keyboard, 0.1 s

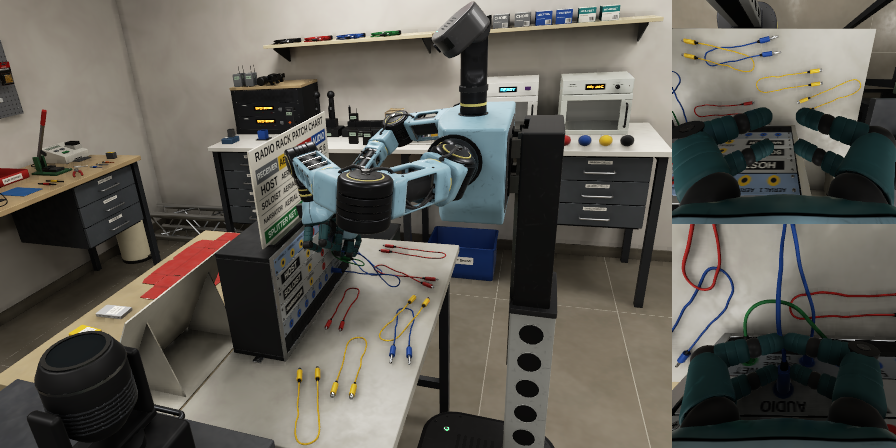R -19 705 1412, -4 100 2, -31 0 -95, 0, tips 19 -6 107, 19 6 107, -19 12 108, -19 -13 108. L -55 500 1047, 19 98 -7, -36 0 -93, 20, tips 19 18 109, 19 -18 109, -19 -18 109, -19 18 109. Base. Camera 1607, -3 38 92, 100 8 0

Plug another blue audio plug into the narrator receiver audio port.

R> z21 thumb 0 -3 0 index 0 3 1 middle 0 3 1 ring 0 -3 1
